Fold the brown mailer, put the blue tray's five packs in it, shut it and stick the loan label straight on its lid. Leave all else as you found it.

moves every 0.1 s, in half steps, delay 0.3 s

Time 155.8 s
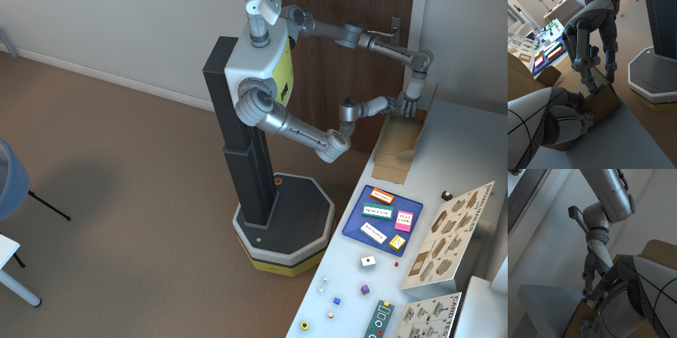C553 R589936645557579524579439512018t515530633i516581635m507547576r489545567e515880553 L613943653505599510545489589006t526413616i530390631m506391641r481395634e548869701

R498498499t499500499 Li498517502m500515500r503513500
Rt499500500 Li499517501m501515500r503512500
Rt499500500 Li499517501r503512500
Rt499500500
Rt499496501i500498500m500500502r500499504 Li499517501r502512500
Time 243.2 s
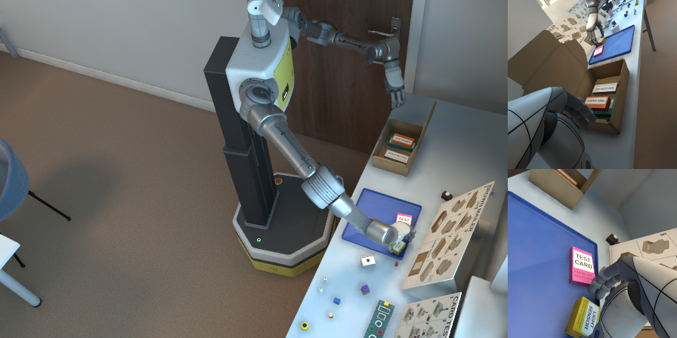C553 R571944477506599492574501567065t512511634i525591635m506591636r488591631e503820464 L589919644500600500478500598075t511495634i525404636m507403635r489403631e517877720

hold
Rt501504501i500496500m500496500r500496500
Rt501508501i500493500m500493500r500493500
Rt502510500i500490500m500490500r500490500
Rt502509500i500495500m500495500r500495500
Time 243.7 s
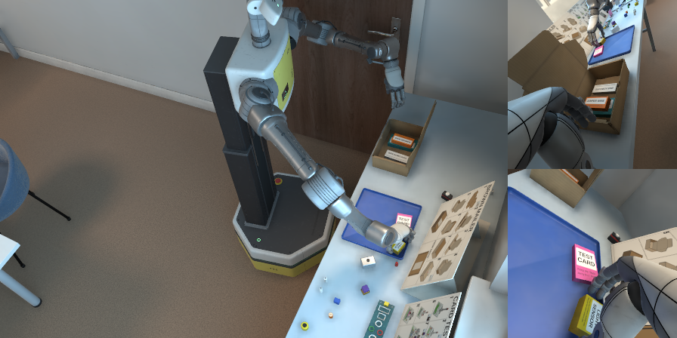C553 R571946477506599492574501567065t512511634i525591635m506591636r488591631e503822465 L589919644500600500478500598075t511495634i525404636m507403635r489403631e517877720

Rt501503500i500495500m500494500r500495500
Ri499498500m500498500r500495500
Rt500507499i499495500m500497499
Rt501514498i499494499m500497499r500499500
R498488501t501515497m500496498r501499500
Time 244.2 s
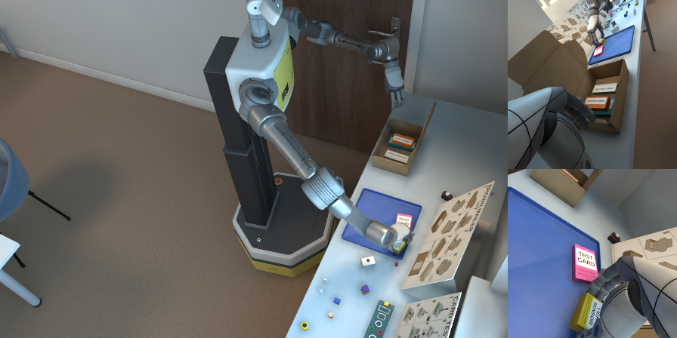C553 R571946477506599492574501567047t513519634i525582636m506583636r488582631e503822465 L589919644500600500478500598075t511495634i525404636m507403635r489403631e517877720

R497470503t501516497i500491499m500494499
R498452501t501515497i500491498
R497442503t501515498m500493499r500498499
R498438501t501515497
R499438504t501515498i499492499
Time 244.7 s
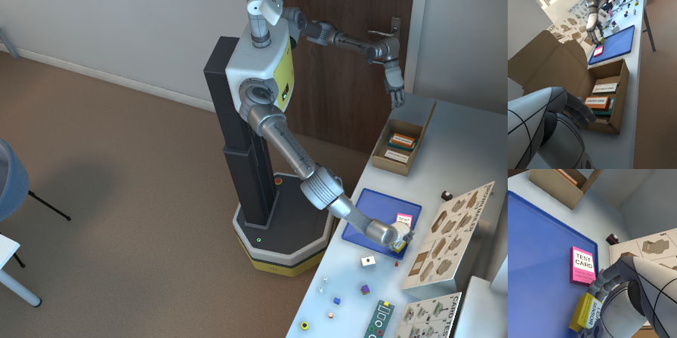C553 R571941477507599491574501567045t514520634i525580636m507582636r489580632e501818463 L589919644500600500478500598075t511495634i525404636m507403635r489403631e517877720

R499452504t501515497
R498474501t501516497r500499500
Rt501516497
Rt501515498
Rt501515498
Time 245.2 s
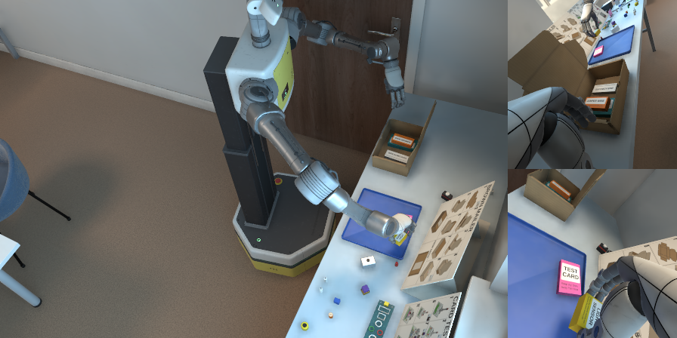C553 R571929477507599491574501567045t513520634i525580635m507582636r489580631e498808461 L589919644500600500478500598075t511495634i525404636m507403635r489403631e517877720

Rt501516497
Rt501516497
R496498501t501516497
Rt501515497
R496498501t501515497
Rt501515497
Rt501516498
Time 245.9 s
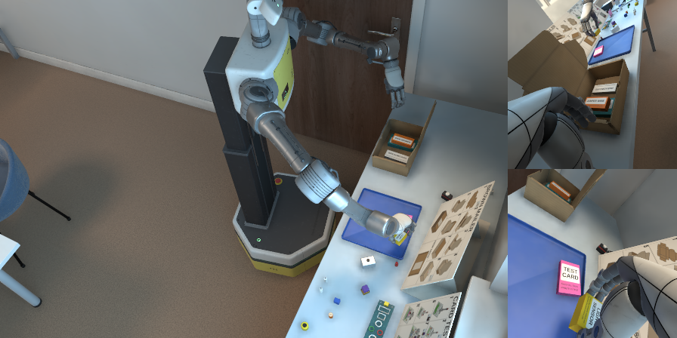C553 R571928477506599492574501567045t514520634i525580636m507582636r488580631e499807461 L589919644500600500478500598075t511495634i525404636m507403635r489403631e517877720

R498498508t501516498
R493496544500496500500t501516498
R488494584500492500500t501516497
R484490604500490500500t501516497
R484490606501490498500t501516497
R486490606501490498500t501515497
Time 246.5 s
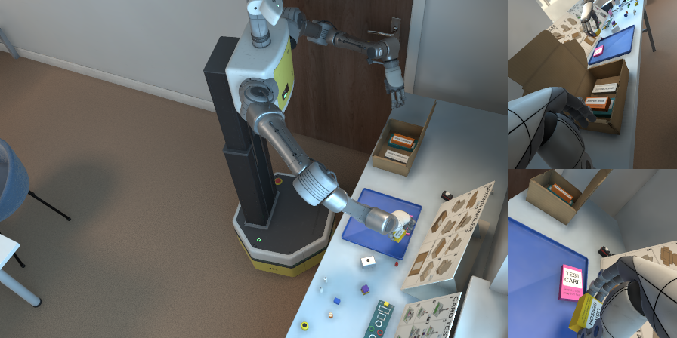C553 R570928483506599492573501568045t513520634i525580636m507582636r488580631e497808460 L589919644500600500478500598075t511495634i525404636m507403635r489403631e517877720

R486492604501490498500t501515497
R488490607501488498500t501515497
R488492607500488500500t501516497
R486492606502490501500t501516497
R486492606502490499500t501515497
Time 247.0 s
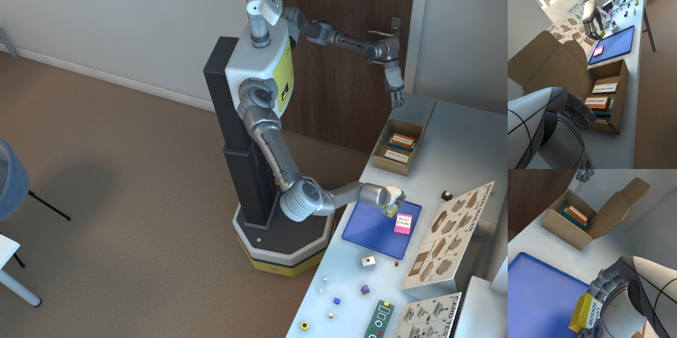C553 R567926510507599492567501575045t514520634i525580636m507582636r488580631e486824457 L589919644500600500478500598075t511495634i525404636m507403635r489403631e517877720

R484492606502490499500t501515497
R488492605501490498500t501515497
R492494606500490500500t501515498
R501494604500490500500t501515498
R513494604502490501500t501515498
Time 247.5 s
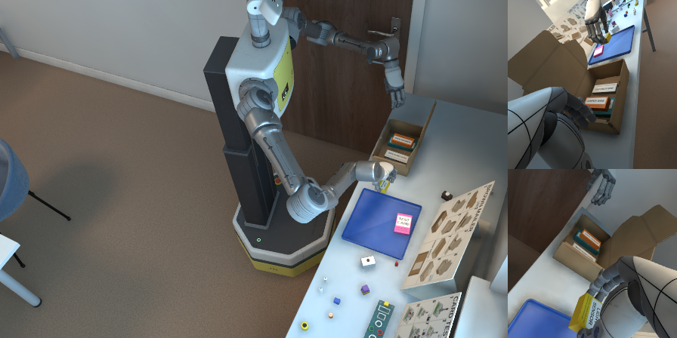C553 R564924537508599493559501580045t514520634i525580636m507582636r488580631e490836461 L589919644500600500478500598075t511495634i525404636m507403635r489403631e517877720

R525498599502490499500t501516497
R539500595501490498500t501516497
R548502591500490500500t501516497
R555500591500490500500t501515497
R556504585501490498500t501515497e577496579
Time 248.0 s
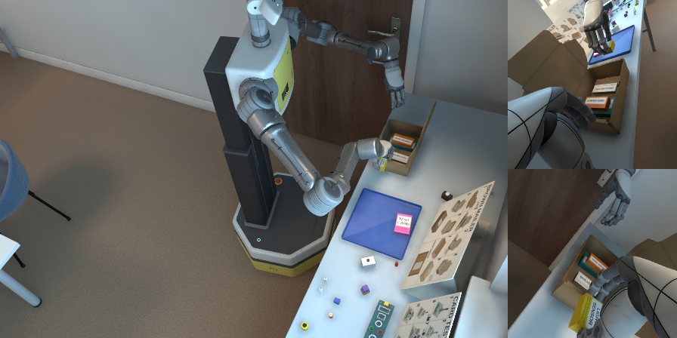C553 R567924564509599494552500585045t514520634i525580636m507582636r488579631e503846473 L589919644500600500478500598075t511495634i525404636m507403635r489403631e517877720

R563512569501494498500t501515497e567496576
R565522548t501515497
R541536523t501515498
R513548504t501515498
R497554495t501515498
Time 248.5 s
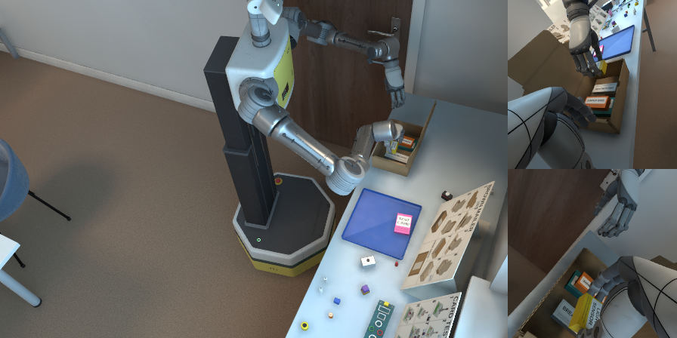C553 R584927586508599494546501589045t514520634i525580636m507582636r488579631e525847496 L589919644500600500478500598075t511495634i525404636m507403635r489403631e517877720

R497552497t501516497
R497538497t501516497
R498524499t501516497
R498514499t501515497
R497512497t501511498i499494499m499495499
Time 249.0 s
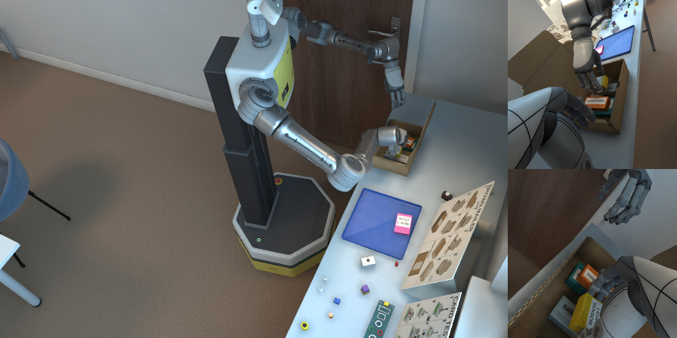C553 R587939587509599495546501589045t514520634i525580636m507582636r488579631e524854500 L589919644500600500478500598075t511495634i525404636m507403635r489403631e517877720

R497506497t500504500i500498500m500498500
Rt500499500i500501500m500501500r500501500
hold
Ri500501500m500501500r500502500
Rt500499500i500501500m500501500r500502500
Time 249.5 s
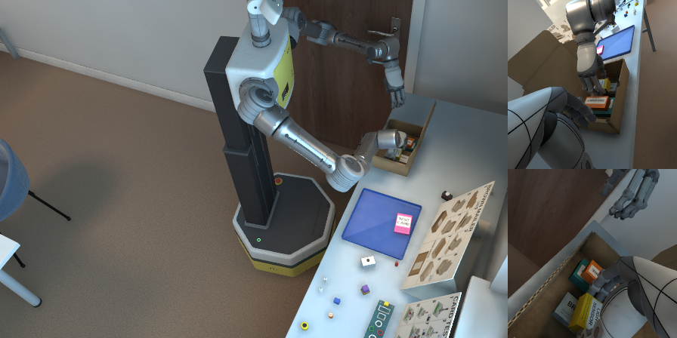C553 R587942587509599495546500589046t513519634i525580636m507582636r488579631e523856502 L589919644500600500478500598075t511495634i525404636m507403635r489403631e517877720

Rt500497500i500503500m500503500r500503500
Rt499494500i500506500m500506500r500507500
Rt499497500
Rm500502500
hold
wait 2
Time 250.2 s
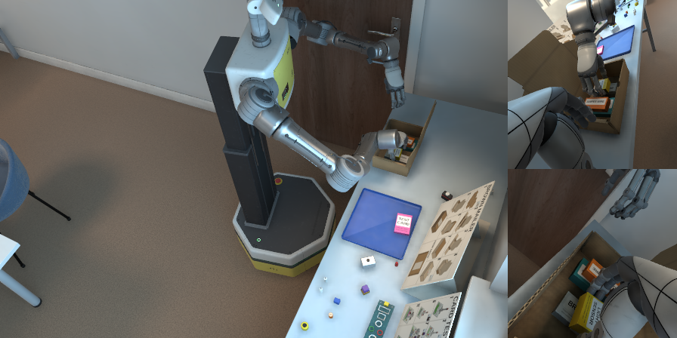C553 R587943586509599495546501589058t512513634i525587636m507588636r488587631e523857502 L589919644500600500478500598075t511495634i525404636m507403635r489403631e517877720

hold
R497498497
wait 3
R499456498500498500500t500497500i500503500m500503500r500503500
R493416494500496500500t499494500i500507500m500506500r500507500
R479410473500496500500t499491500i500509500m500509500r500510500
R458434450499496502500t498490500i500510500m500510500r500511500
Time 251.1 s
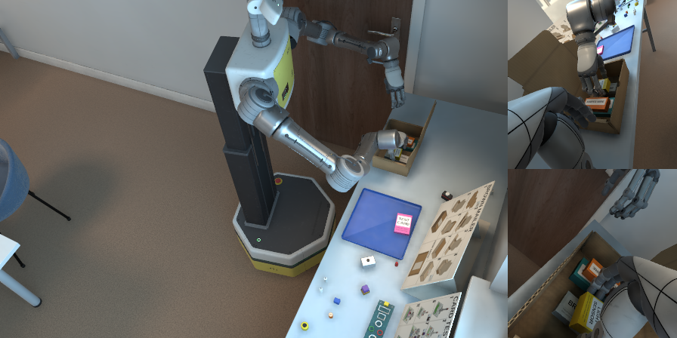C553 R587942586509599495546501589058t513514634i525588636m507588636r488588631e523857502 L589919644500600500478500598075t511495634i525404636m507403635r489403631e517877720

R443460431499496502500t498489500i499510500m500511500r500510500
R436480421500496500500t498489500i499511500m500511500r500510500
R431494415502496501500t499491499i500509499m500509499r500508500e447466426
R433496416501496502500e447462432
R442498412499496502500t500498500i500501500
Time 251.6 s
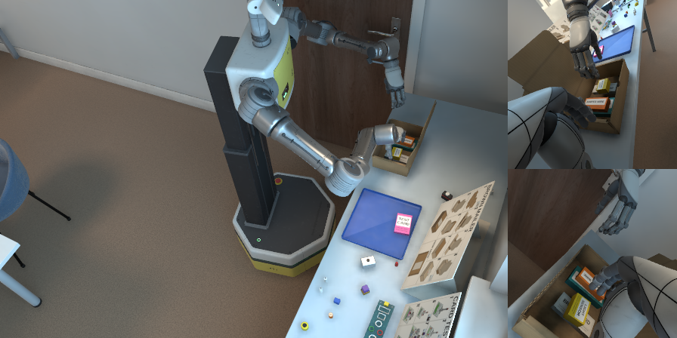C553 R580926578510599494543501590085t510501634i525601636m507601636r488602631e520845488 L589919644500600500478500598075t511495634i525404636m507403635r489403631e517877720

R454502407499494502500
R481506401
R509512398499496502500
R525516401499496502500
R527514406499496502500
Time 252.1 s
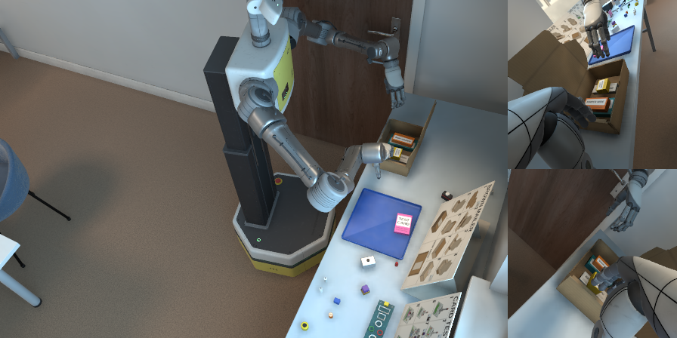C553 R565925556510599495539500592103t509492633i525610635m507610635r488610631e505837470 L589919644500600500478500598075t511495634i525404636m507403635r489403631e517877720

R524512419501496502500
R521512427e614376579
R526508426496498499500e605404591
R526508418e568452568
R526510410498496501500e526502526
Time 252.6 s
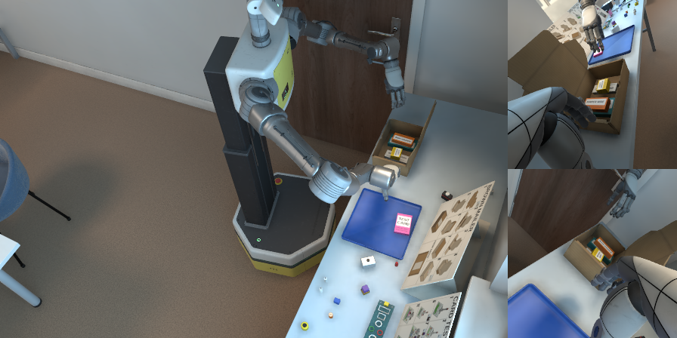C553 R570929532509600497535499594102t509492634i525610636m507610635r488610631e511816470 L589919644500600500478500598075t511495634i525404636m507403635r489403631e517877720

R525514401499496502500e495534494 Le503496497
R520518404499496502500e487550486
R510514436e490538491
hold
hold
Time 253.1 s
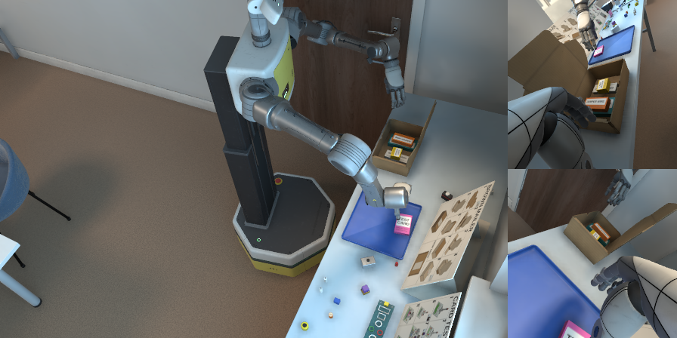C553 R578931510510599496533500595102t509492634i525610636m507610635r488610631e524805480 L589919644500600500478500598075t511495634i525404636m507403635r489403631e517877721

hold
hold
hold
R499536498e496546501
R499568498e488588499
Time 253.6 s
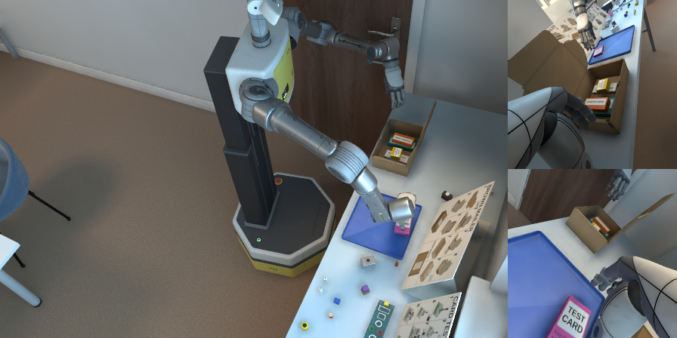C553 R580933502509599496532501595102t509492634i525610636m507610635r488610631e522810479 L589919644500600500478500598075t511495634i525404636m507403635r489403631e517877721

R496568499e487586500
R498542499e491554504
R498526499e494538505
R498520501e496534505
R498514501
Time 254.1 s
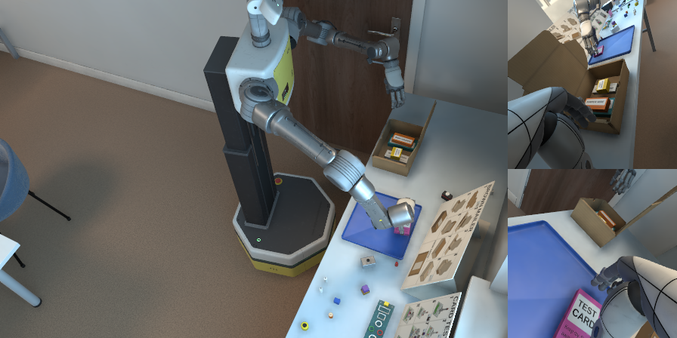C553 R580943502509600496532501595102t509492634i525610636m507610635r488610631e520821478 L589919644500600500478500598075t511495634i525404636m507403635r489403631e517877721

hold
hold
Rt500502500i500499500m500497500r500498500
Rt501505500i500495500m500494500r500495500
Rt501508500i500492500m500491500r500492500
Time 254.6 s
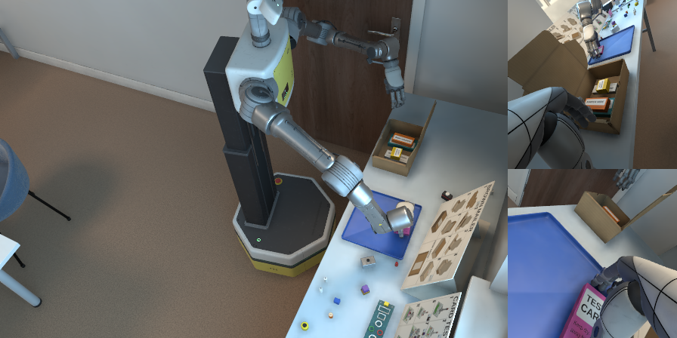C553 R580948502510599496532501595102t509492634i525610636m507610635r488610631e519827479 L589919644500600500478500598075t511495634i525404636m507403635r489403631e517877721

Rt502509500i500489500m500489501r500490500
Rt501504500i500494500m500494500r500495500
Rt500499500i500494500m499500500r501500500
R496498499t500505501i500498501m500499500r501500500
R496480499t501511501i500495501m500498500r500499500e498490493
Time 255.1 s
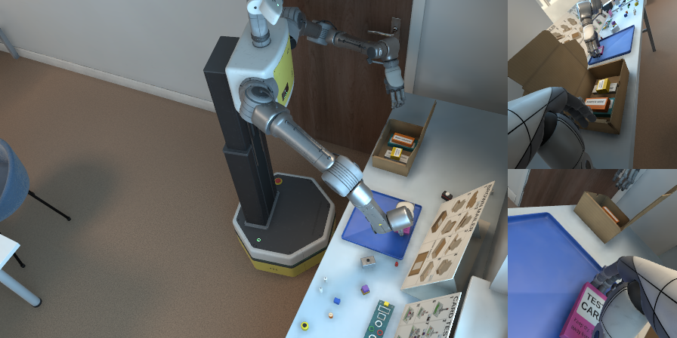C553 R580948502510599497532500595086t510500634i525602635m507601635r488601631e519827479 L589919644500600500478500598075t511495634i525404636m507403635r489403631e517877720

R498462499t501517501i500492501m500495500r500498500e492476485
R500444500t501517501i500492501m500494500e487464480
R498438501500498500500t500516501r500497500e482468476
R498436499t500516500e481466478
R496442499t500516500e481472480
R498462499t500516500e492480491
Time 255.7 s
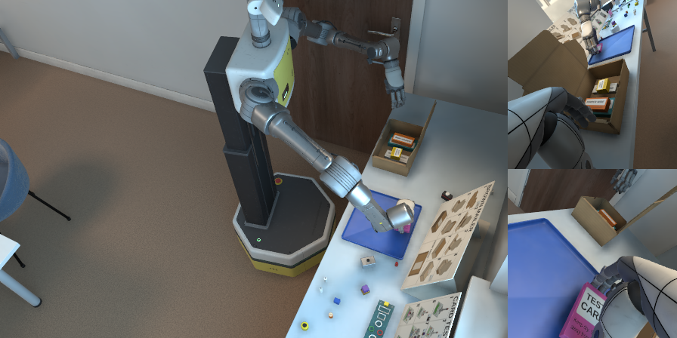C553 R580942502510599496532501595084t510501634i525601636m507601635r489601631e517823475 L589919644500600500478500598075t511495634i525404636m507403635r489403631e517877721

R498486499t500516500i499492500e500496500
Rt500516500
Rt500516501
Rt500516501
Rt500516501i500492501
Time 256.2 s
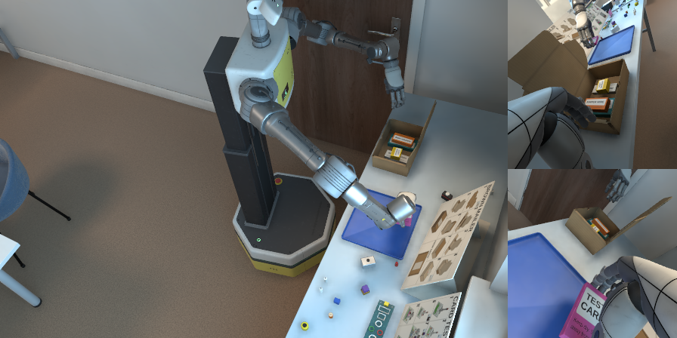C553 R580931501510599496531501595083t511501634i525601636m507601635r489601631e513816471 L589919644500600500478500598075t511495634i525404636m507403635r489403631e517877721

R491494524500502500500t500516500r500497500
R477490566500504500500t500516500
R465488600500504500500t500516501
R461488612501504498500t500516501
R461486612501506498500t500516501
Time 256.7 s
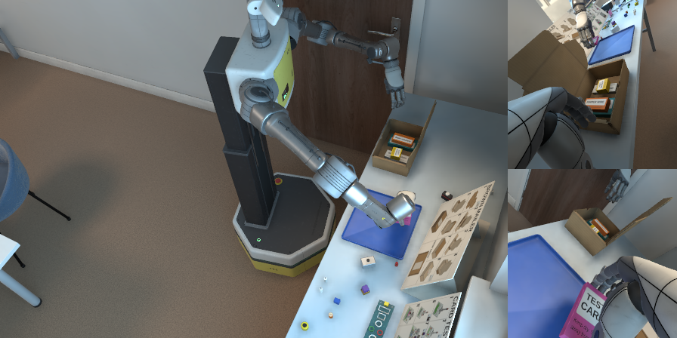C553 R578930507509599496532501595083t510501634i525600636m507601635r489601631e512815470 L589919644500600500478500598075t511495634i525404636m507403635r489403631e517877721

R462486610500506500500t500516500
R464488610502506501500t500516500
R469488612t500516500
R477490614502504501500t500516501
R492492614500504500500t500516501
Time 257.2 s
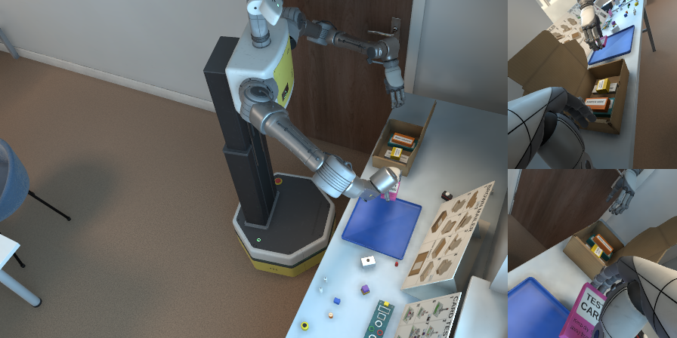C553 R570928533509599495537501593083t510501634i525600636m507601635r489601631e512815470 L589919644500600500478500598075t511495634i525404636m507403635r489403631e517877721

R509494613501506498500t500516501r500497501
R526496610501506498500t500516500
R541498608501506498500t500516500
R551500603t500516500r500498500
R557500598502504499500t500516501
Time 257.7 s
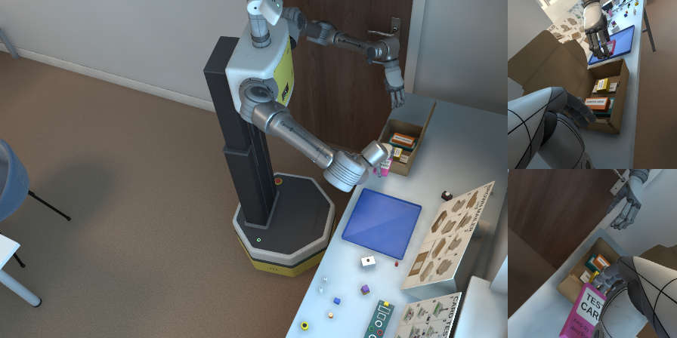C553 R568926562509599495541501591083t510501634i525600636m507601635r489601631e520821479 L589919644500600500478500598075t511495634i525404636m507403635r489403631e517877721

R559502597502506499500t500516501
R563508583t499516501
R569516564501502498500t499516500
R558526538t499516500
R531534515t499516500
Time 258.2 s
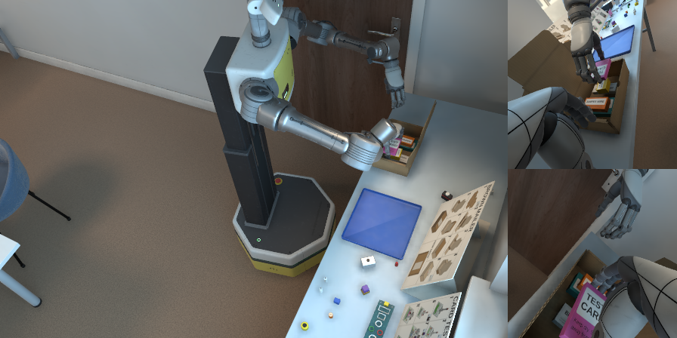C553 R582927588508600495545501589083t510501634i525600636m507601635r489601631e535826500 L589919644500600500478500598075t511495634i525404636m507403635r489403631e517877721

R507534498t499516500
R498524493t499516500
R497516495t499516501
R496512499t499516501
R496510499498500499500t500508500i499496500m500497500r500499500
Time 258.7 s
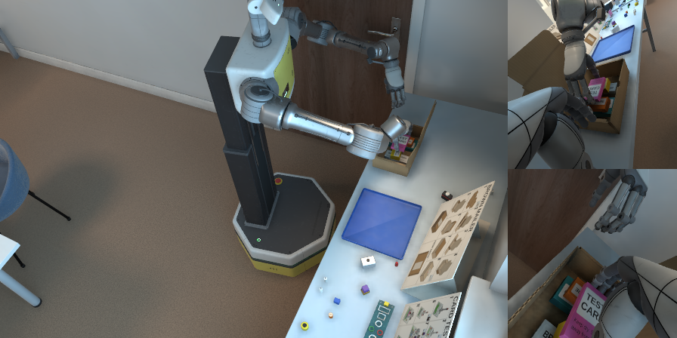C553 R592936595509600495546501589083t511501634i525600636m507601635r489601631e540833514 L589919644500600500478500598075t511495634i525404636m507403635r489403631e517877721

R498504499t500500499i500501500m500500501r500501500
Rm500501500
Rt500500501i500501500r500501500
Rt500499500i500501500m500501499r500501500
Rt500499500i500501500m500501500r500502500
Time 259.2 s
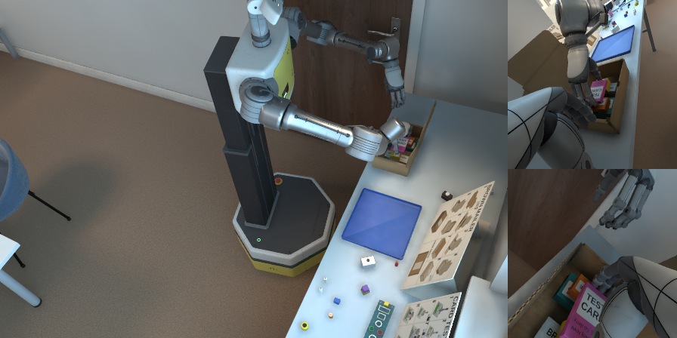C553 R592938595509599494546501589086t510500633i525601635m507602636r489601631e540834515 L589919644500600500478500598075t511495634i525404636m507403635r489403631e517877721

Rt499496500i500505500m500504500r500505500
Ri500506500r500504500
hold
Ri500502500
Ri500499500m500501500
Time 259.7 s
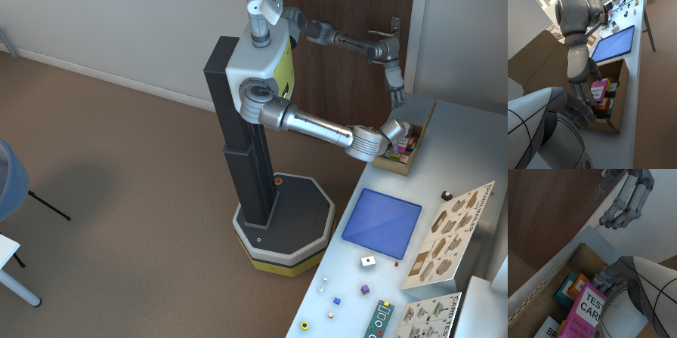C553 R592938595509599494546501589093t510496633i525605635m507605635r489606631e540835515 L589919644500600500478500598075t511495634i525404636m507403635r489403631e517877721

hold
Ri500498500m500501500
Rm500501500
hold
R496478499 L506498495495492503500t500499500i500501500m500502500r500501500
R494442500 L518496489490480507500t500495500i499503500
R488428492506506500500t500501500r500499500e501452469 L527494485486472511500t500500499i500501500m500501500r500502500
R480446477516518503500t500508501i500496501m500498500 L530494484485468510500t500498500i500502500m500502500r500502500
R474468459522526502500t500502500i500499500 L530496484485466510500t500492500i500505500m500504500r500503500
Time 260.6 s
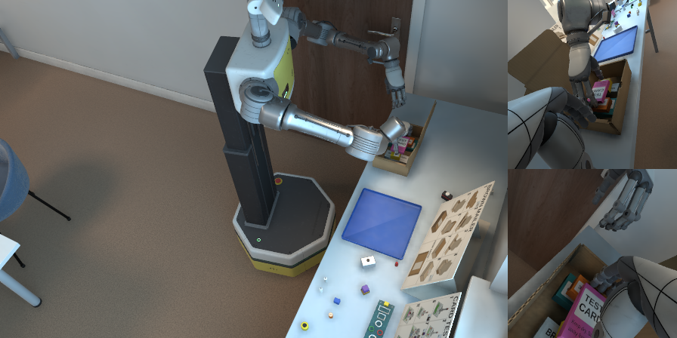C553 R592935595509599494546501589096t509495634i525606635m507607635r489607631e540833515 L590919643499600498474502597074t511494634i525404636m507404635r489403631e517878720

R473478450526530503500t500502500i500499500m500499500r500497500 L528498481485468510500t500498500i500501500m500501500r500502500
R473478450527530502500t500511501i500494501m500496500r500495500 L528498483484468512500t500498500i500502500m500503500r500503500
R472480452527530502500t500501500i500499500m500498500r500499500 L527498487485468510500t500501500
R472480452526530503500t500501499i500498499m500496500r500498500 L526500489485466510500t500498500i500503500m500503500r500503500e494528463
R470482452526530503500t500499499i500499499m500496500r500497500 L524500488485468510500t500494500i500503500e492528462
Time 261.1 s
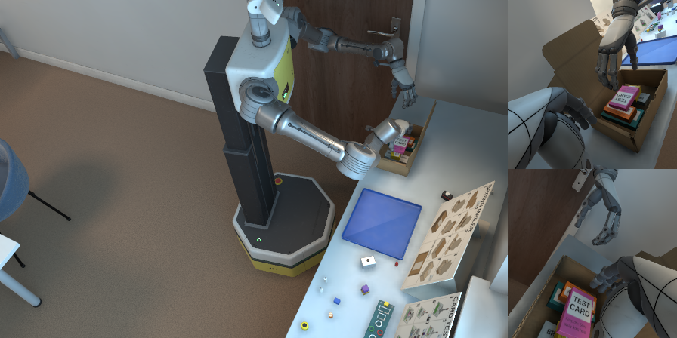C553 R587924588508599508561489578090t510499634i525604636m507605635r489604631e532834498 L598918639491598483448510585065t512489634i525408636m507407635r489407631e516882714

R469482449527530502500t500503500i500497500m500495500r500495500 L522502488485468510500t500499500i500501500e492526462
R470484447527530502500t500504500m500499500r500496500 L522500488485468510500t500498500i500502500m500501500r500502500e492524462
R470486445527530502500t501515500i500491501m500496500r500495500 L520502487484466512500t500490499i500507499m500505499r500503500
R473488444525530501500t500501500i500498500m500497500r500498500 L518504487484466512500t500499500i500501500m500501500r500501500
R473490442525530501500t500501500i500498499m500495500r500496500 L515508486485468510500t500499500i500502500m500503500r500503500
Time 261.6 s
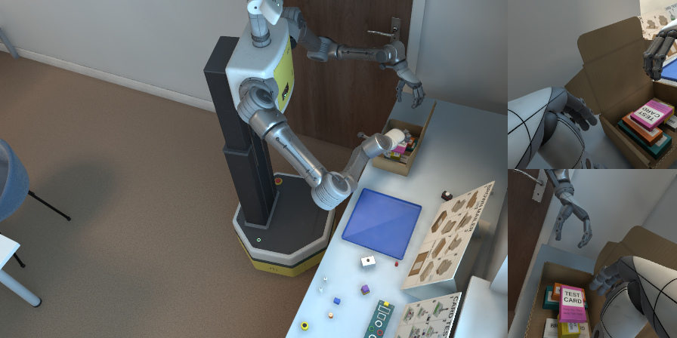C553 R580918575511595530581474552078t511505634i525599636m507598635r489598631e504853478 L606918635488592464423514562059t513486634i525411636m507410635r489410631e514890704

R476492441527530502500i500499499m500496500 L511508484485468510500t500503500m500502500
R478492439527532502500t500502500i500496500m500495500r500496500 L504510485485468510500t500499500i500503500m500503500r500503500
R481494438526532503500t500506500i500496500m500498500 L501514484486468511500t500497500m500501500r500503500
R483496439524530503500t501518499i500490500m500495500r500496500 L494516484486468511500t501487498i499506499m500503499r500503500
R484496441525530501500t500501500i500498500m500497500r500498500e416540511 L492518483484466512500t500498500i500502500m500503500
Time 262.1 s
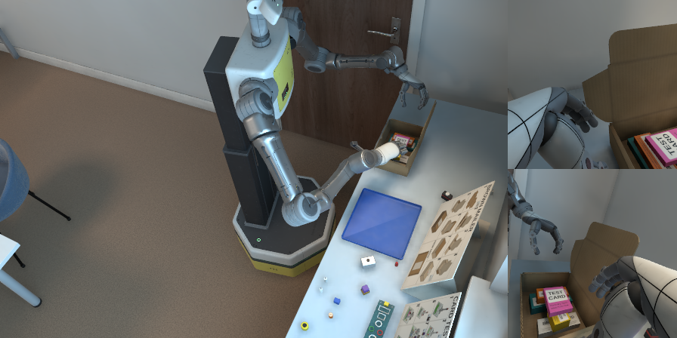C553 R575915563519587545591467526068t512510634i525594635m507593635r489593631e483863473 L610920631491586449408512537052t513483634i525415635m507415635r489414631e510895696

R490496443525532501500t500498500i500497500m500496500r500496500e423542521 L488520484484466512500t499500500i500501500m500501500r500503500
R501500448527532502500t499495500e437544530 L486520483485468510500t500494499i500505500m500503500
R514502458527530502500t500501500i500496500m500497500r500497500e454548543 L484520485486468511500t500500501i500502500m500502500r500502500e460514453
R527506470525530501500t500503500i500498500m500499500r500497500e472556554 L484520483486468511500t500499500m500501500r500502500e462510466
R535506481525532501500t501515498i500492499m500496499r500496500 L487522488487474509500t499504501m500502501e472506483
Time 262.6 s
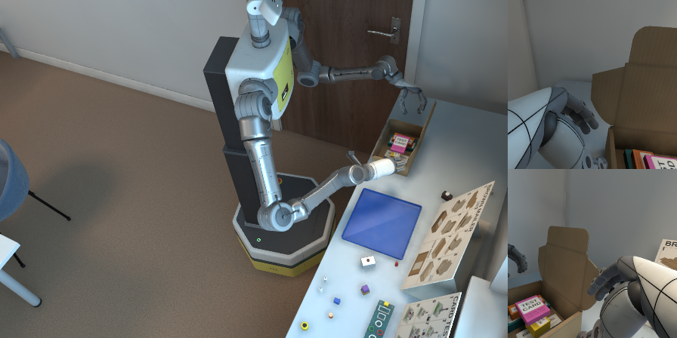C553 R572913548530577556594468493056t513516634i525587635m507587635r489588631e461873474 L609924626499577436400505508043t514478634i525419635m507418635r489418631e501902682

R535508487525532501500t500502500i500498500m500497500r500498500 L493528494493486504500e488500507
R532508489525532501500t500501500i500497500m500495500r500496500 L498530499m500502500e500496521
R534510491524532503500t500503500i500498500m500499500 L499532502e504496522
R534512491524532503500t501515497i499492499m500497499r500495500 L498526501e505498518
R536514492525532501500t500501500i500498500m500498500r500498500 L498528501
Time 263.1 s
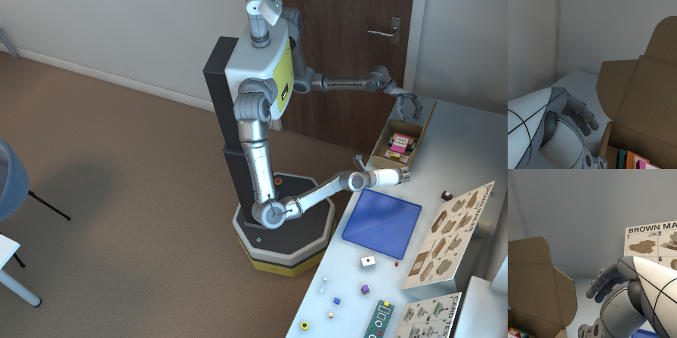C553 R580914541545564563589474462043t514523634i525581635m507583635r489584631e453886487 L607930623508571430401498487040t514477634i525421635m507421636r489421631e492905675

R536516492525532501500t500498501i500498501m500496501r500496500
R537514494526532503500m500496501 L499524502
R537514496526532503500t500501501i500497500m500495500r500496500
R537514496524532503500t500506499i500496499m500498499
R527512500518524501500t501515497i500491498m500496499
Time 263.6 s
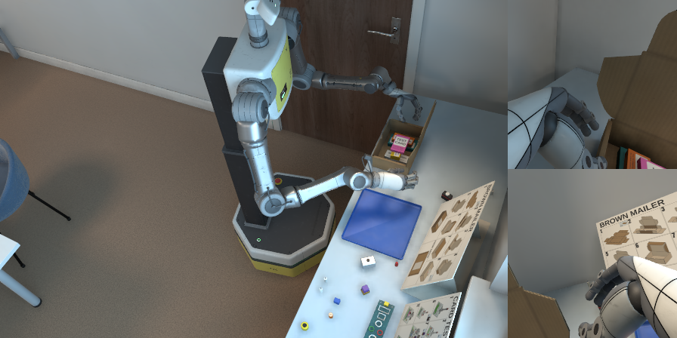C553 R589916539561550561575487436035t515526634i524576636m507578635r489578631e453898508 L607931623507570429401497487039t514477634i525421635m507422635r489421631e494904680

R516506503510514501500t500499500i501500500m500499500
Rt499495501i500503501
hold
hold
Lt500501501
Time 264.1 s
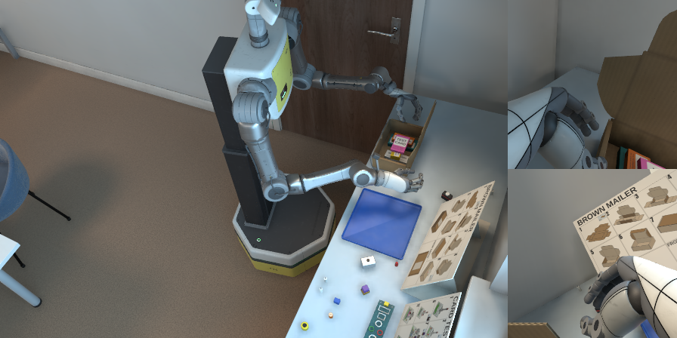C553 R596918538571542556562500422023t516533633i525571635m507573635r489575631e458904529 L607931623507570429401496487039t514477634i525421635m507422635r489421631e494904680

hold
R503502503
hold
R503500503
hold
Lt500502501
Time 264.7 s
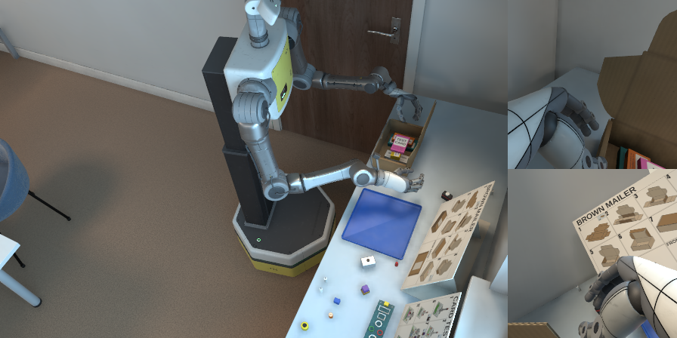C553 R596918538571542556562500421029t515528634i525574636m507574635r489575631e458905530 L607931623507570429401496487039t514477634i525421635m507422635r489421631e494904680

R501500502
R504500516
R507500533
R499500539500506500500
R484500533500516500500
R473498534500524500500e475504607
R473496542500526500500e476498612
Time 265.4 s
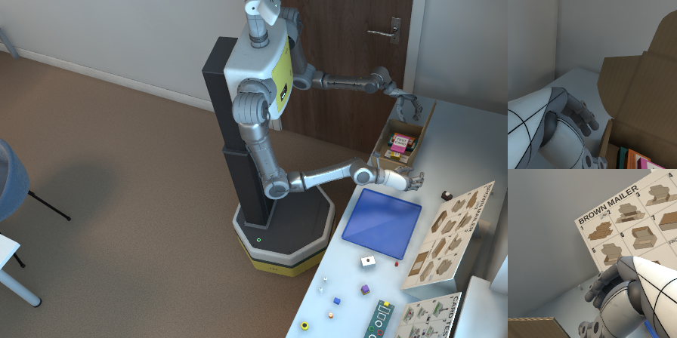C553 R597918541571542556562500421030t515528634i525574636m507574635r489575631e459905533 L607931623507570429401496487039t514477634i525421635m507422635r489421631e494904680

R480496548500518500500t500498500e482496589
R489496551e490496549
R502494544500492500500t499497501e500502473
R512490539500474500500t499496501e510504401 Lt499503501
R514492523500464500500t499494501i500501500m500502500r500501500e520500360
